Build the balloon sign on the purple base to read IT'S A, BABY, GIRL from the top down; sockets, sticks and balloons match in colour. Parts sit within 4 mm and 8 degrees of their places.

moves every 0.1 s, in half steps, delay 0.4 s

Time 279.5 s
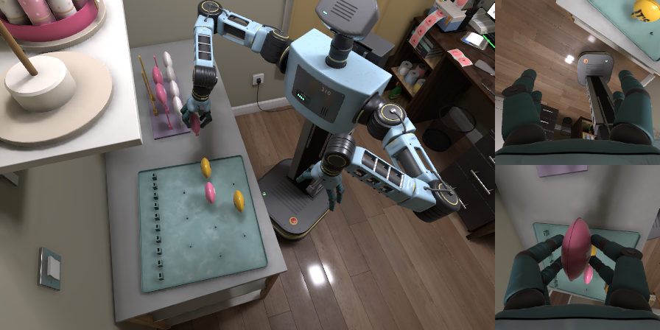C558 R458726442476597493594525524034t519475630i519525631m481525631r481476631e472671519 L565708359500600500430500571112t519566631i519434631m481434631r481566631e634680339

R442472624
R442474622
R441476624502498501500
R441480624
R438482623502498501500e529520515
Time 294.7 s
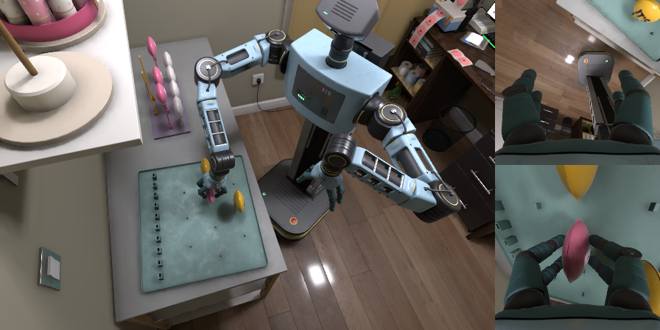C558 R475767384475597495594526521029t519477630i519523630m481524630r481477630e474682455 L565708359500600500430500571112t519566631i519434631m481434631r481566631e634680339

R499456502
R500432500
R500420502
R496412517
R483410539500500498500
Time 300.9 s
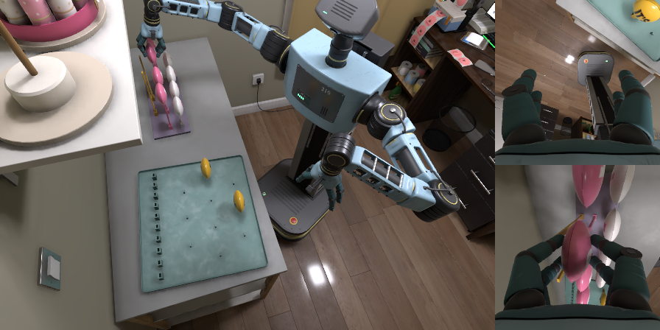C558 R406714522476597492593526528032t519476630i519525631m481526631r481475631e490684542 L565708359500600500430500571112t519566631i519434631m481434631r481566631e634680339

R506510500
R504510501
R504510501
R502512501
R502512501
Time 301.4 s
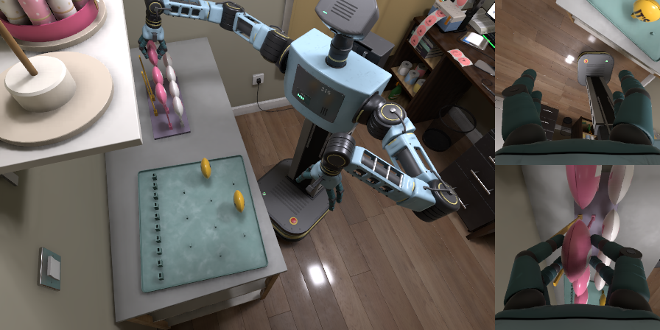C558 R407717522476597492593525528032t519476630i519525631m481526631r481475631e492685543 L565708359500600500430500571112t519566631i519434631m481434631r481566631e634680339

R504512501
R504510501
R504510499
R502510500
R502510500
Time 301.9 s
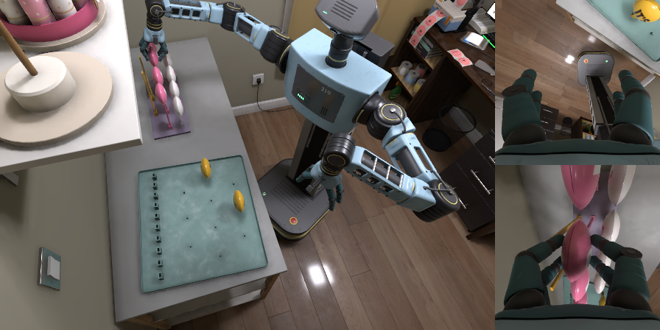C558 R407720523476597492593525528032t519476630i519525631m481526631r481475631e492686544 L565708359500600500430500571112t519566631i519434631m481434631r481566631e634680339

R502510500
R502510500
R504512499
R504512501
R504508501t500503499i501493498m501493498r501506498
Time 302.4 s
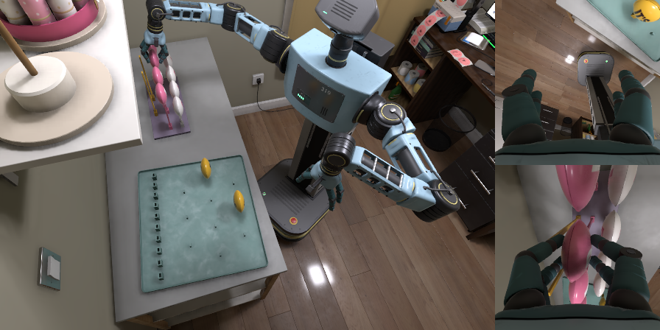C558 R407723523476597492593525528032t519476630i519525631m481526631r481475631e493686544 L565708359500600500430500571112t519566631i519434631m481434631r481566631e634680339

Rt500499500i500499500m500499500r500499500
R502500500t500498500i500502500m500502500r500498500
Rt500496500i500504500m500504500r500496500
Rt500493500i500508500m500507500r500494500
Rm500507500r500494500
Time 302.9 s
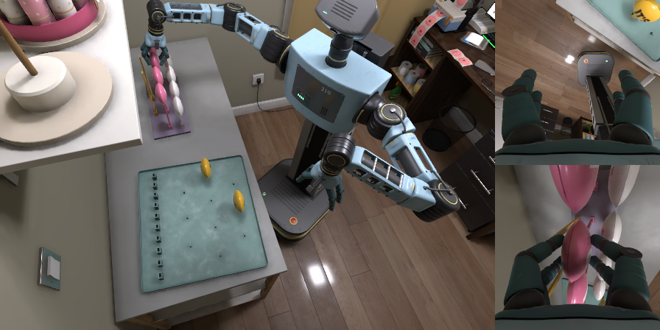C558 R407726523476597492593525528033t519476630i519525631m481526631r481475631e494687544 L565708359500600500430500571112t519566631i519434631m481434631r481566631e634680339

Ri500505500m500504500r500496500
Ri500502500
hold
hold
R504488499t499496500i500504500m500504500r500496500
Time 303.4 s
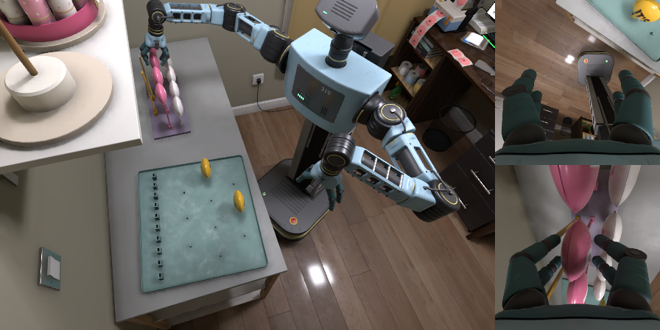C558 R407726523476597492593525528047t519468630i519532631m481532631r481468631e494687544 L565708359500600500430500571112t519566631i519434631m481434631r481566631e634680339

R504478499
R502468501m500503500
R504464499
R512462481
R524464455e500504498
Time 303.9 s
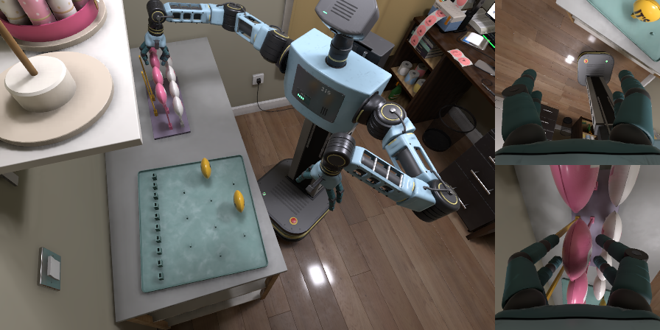C558 R407725522476597492593526528052t519466630i519534631m481534631r481466631e494686544 L565708359500600500430500571112t519566631i519434631m481434631r481566631e634680339

R534468423e497506497
R539472401
R541478383
R541486374500500500500
R542492370
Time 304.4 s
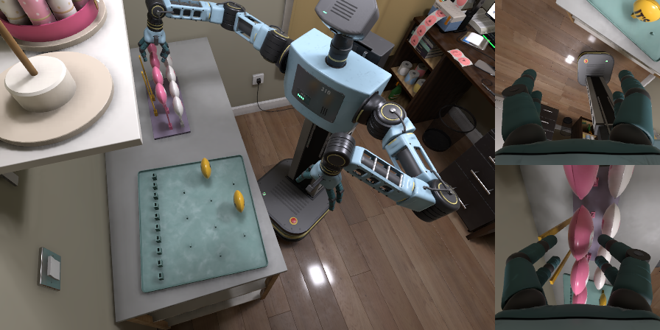C558 R409718518475597492592526528056t518464630i519536631m481536631r481464631e493686544 L565708359500600500430500571112t519566631i519434631m481434631r481566631e634680339

R543498368
R543504368500502500500
R545510369
R550520372
R555526375498502500500
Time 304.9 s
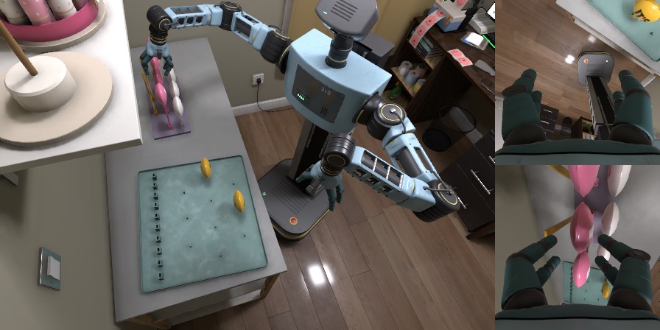C558 R417714492475597493592526528057t518464630i519536631m481536631r481464631e489683541 L565708359500600500430500571112t519566631i519434631m481434631r481566631e634680338

R561536382
R567544388e466474447
R573552395498502499500e465474443
R578556400498504499500
R581560403
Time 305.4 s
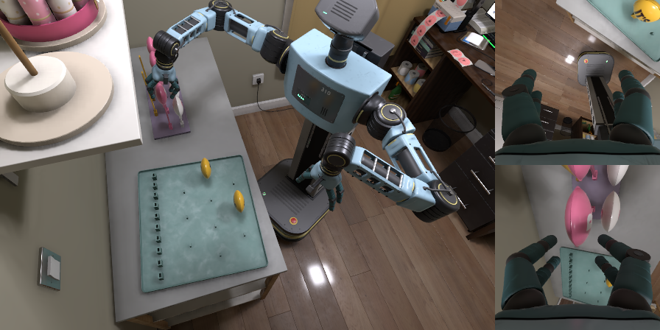C558 R427718463474596495593527527057t518464630i519536631m481536631r481464631e480677533 L565708359500600500430500571112t519566631i519434631m481434631r481566631e634680338

R584562407498504499500
R585562411
R587564412498502499500e472488406
R588564414498502499500
R588564416
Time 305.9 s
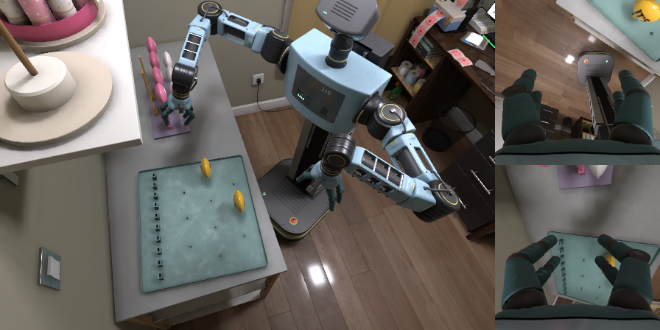C558 R442729440474596495593527524057t518464630i519536631m481536631r481464631e472672520 L565708359500600500430500571112t519566631i519434631m481434631r481566631e634680339

R582560424497502497500
R574554432
R554540453498502499500
R534524473
R516510488
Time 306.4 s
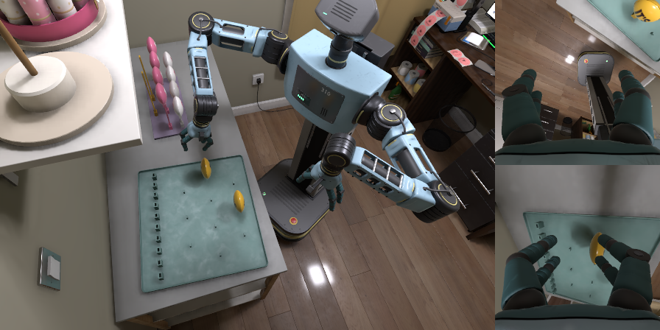C558 R461743421474596495594527522057t518464630i519536631m481536631r481464631e466670499 L565708359500600500430500571112t519566631i519434631m481434631r481566631e634680338

hold
hold
hold
hold
hold
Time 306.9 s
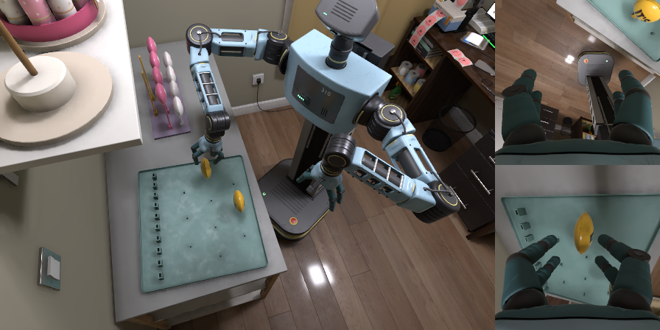C558 R470750412474596495594526521057t518464630i519536631m481536631r481464631e465672486 L565708359500600500430500571112t519566631i519434631m481434631r481566631e634680338

hold
R499500504
hold
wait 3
R500510502
R500522500
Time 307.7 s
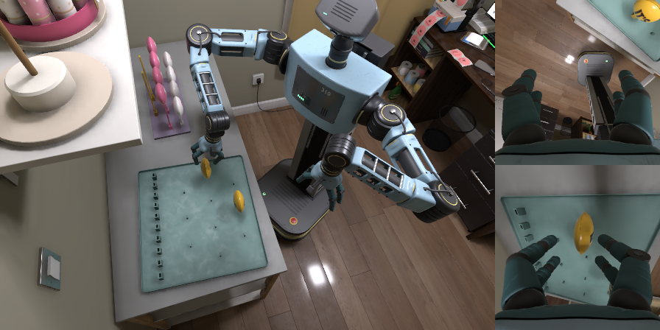C558 R469750412474597494594526521057t518464630i519536631m481536631r481464631e465672486 L565708359500600500430500571112t519566631i519434631m481434631r481566631e634680338

R498542500
R498556500e500520484
R499564502e500522484
R498560500t500504500i500496500m500496500r500504500e500522484
R499546502i500494500m500495500r500506500
R499532502i500496500m500497500r500503500
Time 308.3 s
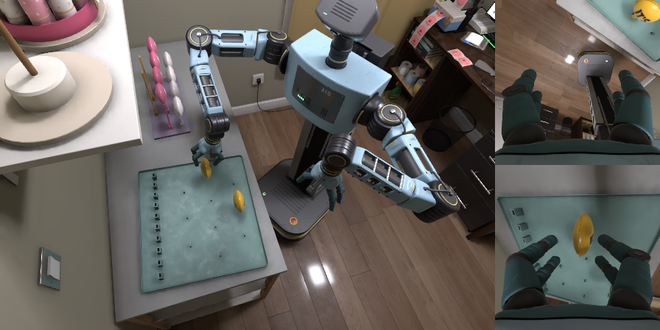C558 R469754412474597494594526521057t518464630i519536631m481536631r481464631e465674485 L565708359500600500430500571112t519566631i519434631m481434631r481566631e634680338

R500516502t500503501i500495500m500495500r500505500
Rt500500501i500501500m500500501r500499500
R502500501500500498500i500501500m500501500r500499500
R500500502t500505500i500495500m500495500r500505500
Ri500495500r500505500
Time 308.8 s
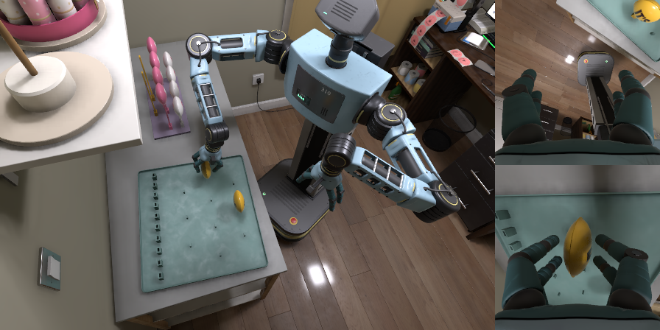C558 R468766412475597495594526521049t518467630i519532631m481533631r481468631e465679482 L565708359500600500430500571112t519566631i519434631m481434631r481566631e634680339

Rm500495500
Rt500505500i500495500m500495500r500505500
Rt500505500i500495500m500495500r500505500
Rt500505500i500495500m500498500r500505500
Rt500502499i500496499m500496499r500503499
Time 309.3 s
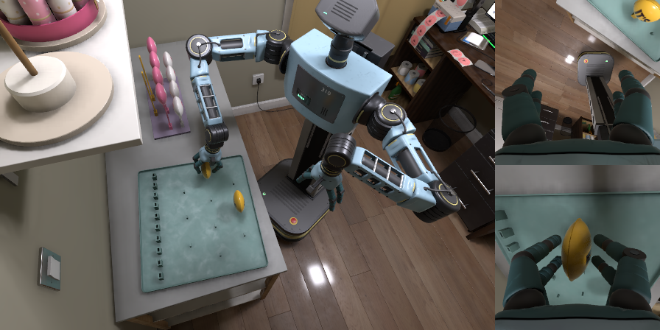C558 R468767412475597494594525521042t518471631i519529631m481529631r481471631e465679482 L565708359500600500430500571112t519566631i519434631m481434631r481566631e634680339

Rt500505499i500491498m500491498r500508498
Rt500508497i500486496m500485496r500512496
Rr500513496
hold
Rr500511497
hold
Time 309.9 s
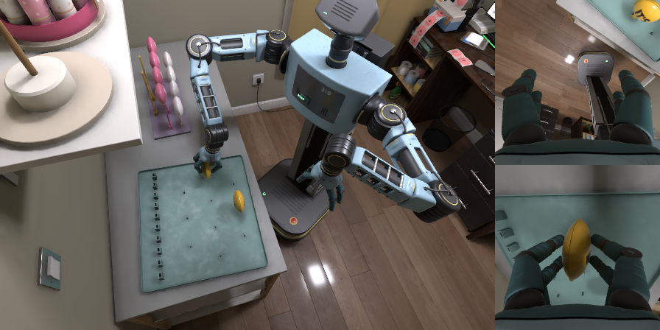C558 R468767412475597494594525521034t518475631i519526631m481526631r481475631e465679482 L565708359500600500430500571112t519566631i519434631m481434631r481566631e634680339

hold
R500494502 L500494502
R500482502e500482498 L500482502e498482500
R500462502e501462498 L500464502e498464500
R500446502e501446496 L501446504e500448500
R500440502e500442498 L503440503e498442500
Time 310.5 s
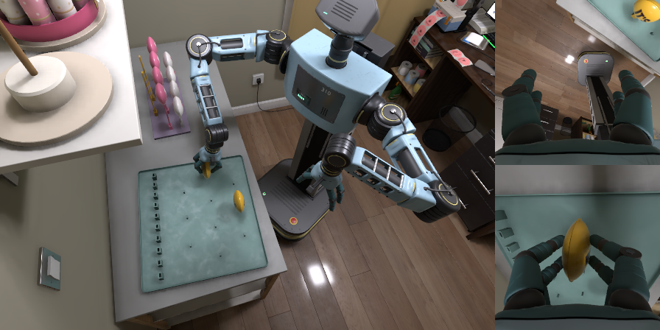C558 R468767412476597494594525521031t518477630i519524631m481524631r481476630e465679482 L565708359500600500430500571112t519566631i519434631m481434631r481566631e634680339

R502440501e500442498 L503440503e498442499
R502450501e500452498 L500450502e498452499
R500466502e501466496 L500466502e498466500
R500484502
hold
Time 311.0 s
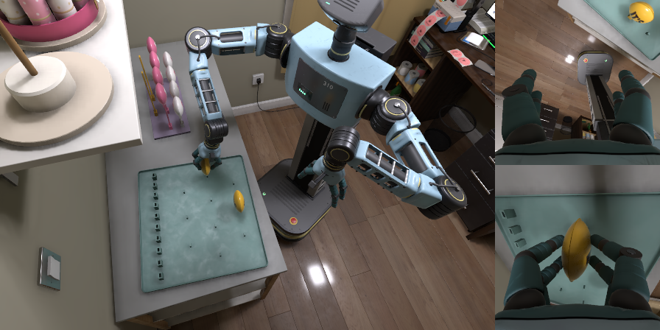C558 R468759412475597494594525521033t518476630i519525631m481525631r481475631e465671482 L565700359500600500430500571112t519566631i519434631m481434631r481566631e634672339

hold
hold
R483484515
R464472528
R443456543
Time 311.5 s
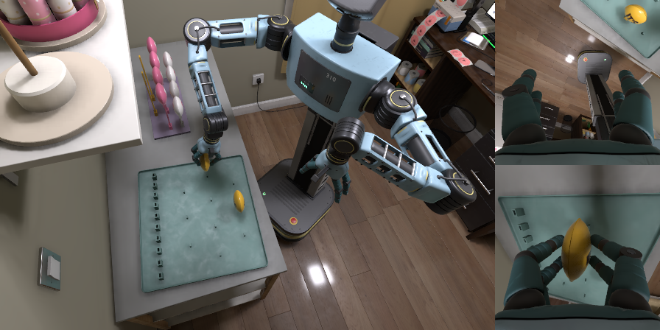C558 R468752412475597494594525521033t519476630i519525631m481525631r481475631e465664481 L565693359500600500430500571112t519566631i519434631m481434631r481566631e634665339

R431446554
R419438564500498502500
R414434569
R411430572e514480581
R409430574
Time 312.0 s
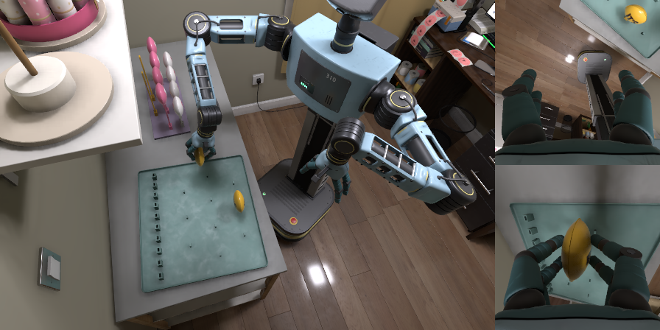C558 R462747417475597494594525521033t519476630i519525631m481525631r481475631e465662488 L565693359500600500430500571112t519566631i519434631m481434631r481566631e634665339

R409430574500498502500
R412432578
R413432580
R416432583
R416434585500498502500
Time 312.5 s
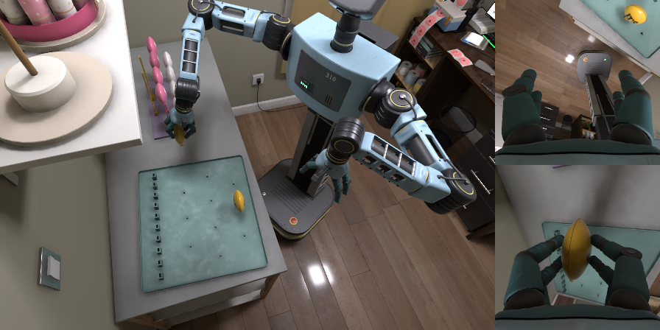C558 R442732432475597494594526522033t519476630i519525631m481525631r481475631e467658507 L565693359500600500430500571112t519566631i519434631m481434631r481566631e634665339

R419436588
R422440592500498502500
R425440595500498502500
R428444601
R431446604502498501500
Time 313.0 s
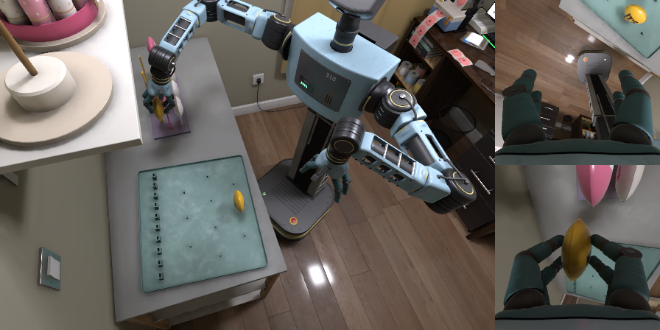C558 R423717450475596493594526524033t519476630i519525631m481525631r481475631e473659521 L565693359500600500430500571112t519566631i519434631m481434631r481566631e634665339

R435450609502498501500
R438454613
R444458615500498502500
R451462617
R459468617
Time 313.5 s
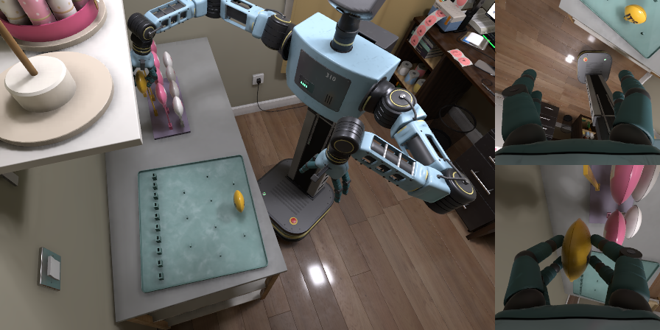C558 R406705472475596492593526525033t519476630i519525631m481525631r481475631e477660527 L565693359500600500430500571112t519566631i519434631m481434631r481566631e634665339

R467474615502500501500
R476480603
R485486588
R491490562502500500500
R495494536502498500500
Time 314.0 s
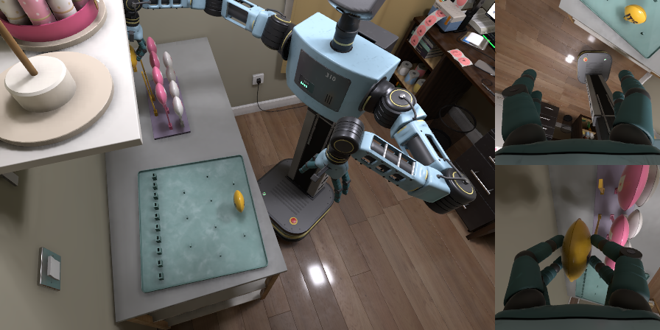C558 R394697498475596491593527527033t519476630i519525631m481525631r481475631e478660530 L565693359500600500430500571112t519566631i519434631m481434631r481566631e634665339

R500496515
R501496504
hold
hold
hold
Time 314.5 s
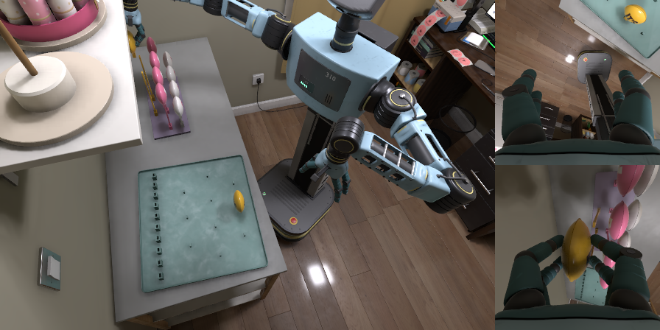C558 R391695514476597491593526528033t519476630i519525631m481525631r481475631e478660530 L565693360500600500430500571112t519566631i519434631m481434631r481566631e634665339

hold
hold
R506498499
R506496499
hold
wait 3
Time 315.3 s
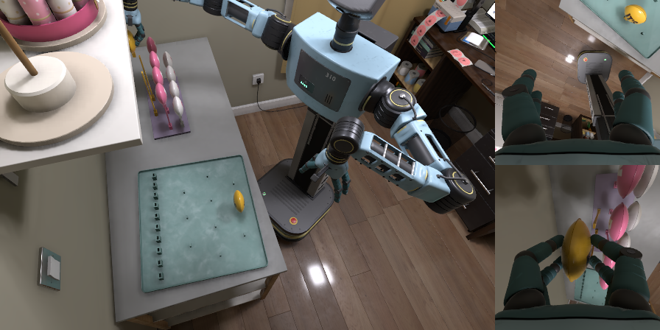C558 R391694514475597492592526528033t519476630i519525631m481525631r481475631e478659530 L565693359500600500430500571112t519566631i519434631m481434631r481566631e634665339

R507498502
R510498508
R511498512500502500500
R511500512
R511500512
R511500512
R509500512
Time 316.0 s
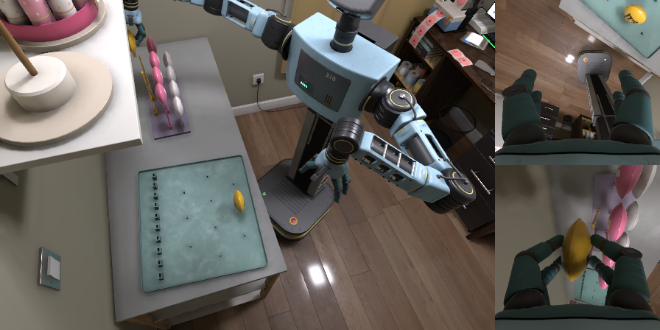C558 R392694515475597492592526528033t519476630i519525631m481525631r481475631e479660531 L565693359500600500430500571112t519566631i519434631m481434631r481566631e634665339

R509502510
R509504510t500507499i501487496m501486495r501512497
R510506508
R508508506
R505510503
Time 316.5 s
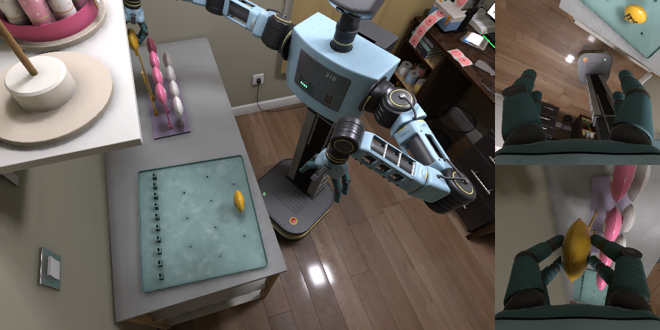C558 R393695517475597492593526527033t519476630i519525631m481525631r481475631e480661533 L565693359500600500430500571112t519566631i519434631m481434631r481566631e634665339

R504512501
R504512499
R504512499
R504510499
R502510500i501488496m501487496
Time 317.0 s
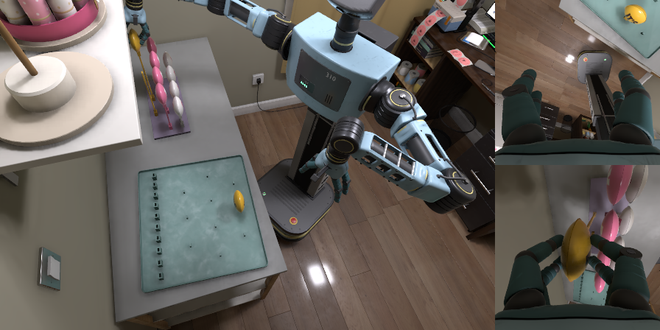C558 R394697519475597492593526527033t519475631i519524631m481524631r481475631e482662534 L565693359500600500430500571112t519566631i519434631m481434631r481566631e634665339

R502510500
R502512500
R504512501
R504510501
R504510501t500506499i501491498m501490498r501510498
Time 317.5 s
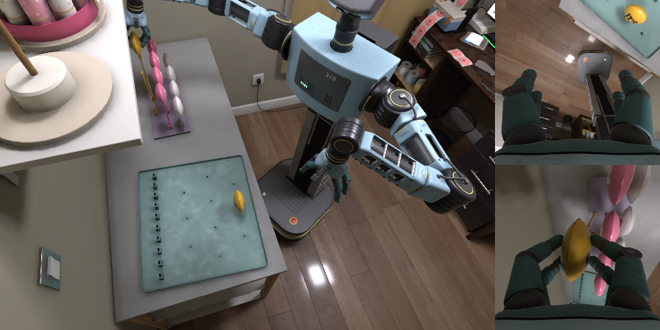C558 R394700519475597492593526527033t519475631i519524631m481524631r481475631e482663535 L565693359500600500430500571112t519566631i519434631m481434631r481566631e634665339

Rt500502499i500497499m500497499r500503499
R504502499t500499500i500501500m500501500r500499500
Rt500497500i500503500m500503500r500497500
Rt500495500i500505500m500505500r500495500
Rt500492500i500507500m500507500r500493500
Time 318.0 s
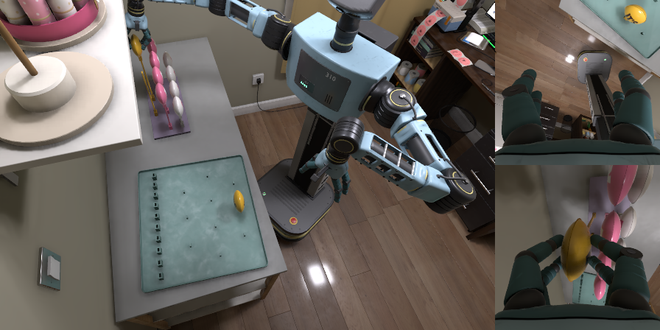C558 R394703519475597492593526527034t519475631i519525631m481525631r481475631e482663535 L565693359500600500430500571112t519566631i519434631m481434631r481566631e634665339

Rt500494500r500495500
Rt500497500i500503500
Rm500501500
hold
hold
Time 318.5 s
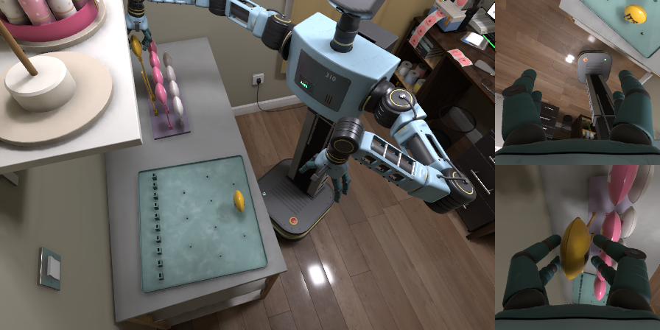C558 R394703519475597492593526527046t519468631i519531631m481530631r481469631e483663535 L565693359500600500430500571112t519566631i519434631m481434631r481566631e634665339

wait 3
Rt500499500i500502500m500502500r500498500
R502488500t500497500i500504500m500504500r500496500
R502480501
R502474501
R504476499
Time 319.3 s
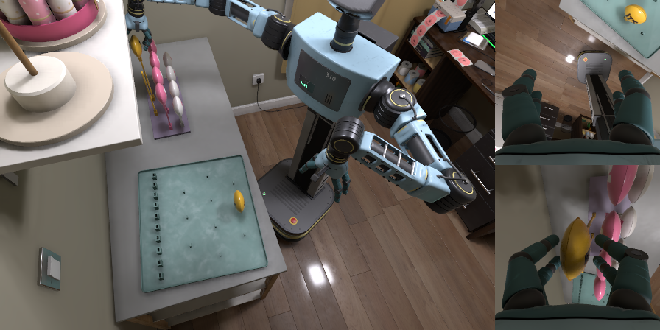C558 R394703519475597492593526527049t519467631i519532631m481533631r481467631e483663535 L565693359500600500430500571112t519566631i519434631m481434631r481566631e634665339

R510482483
R517492463502500500500
R528502439
R536508421501500498500
R546516406501500498500
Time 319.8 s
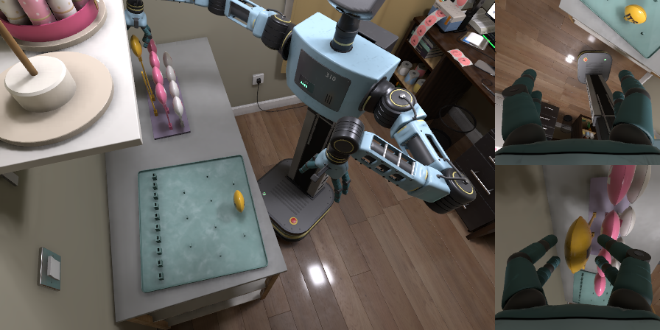C558 R394699519475597492593526527056t519464631i519536631m481536631r481464631e482662535 L565693359500600500430500571112t519566631i519434631m481434631r481566631e634665339

R554522396501500498500
R563526389501500498500
R568530386501502496500
R573532387
R575534388
